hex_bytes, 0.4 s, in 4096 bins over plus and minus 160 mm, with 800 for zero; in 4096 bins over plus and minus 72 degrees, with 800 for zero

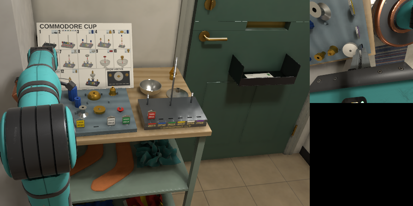R -320 722 929, 0 100 0, 22 0 -97, 4. Camera 1590, 5 57 82, 100 -8 0

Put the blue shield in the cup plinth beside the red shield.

C1281250F8007FE80BFFD
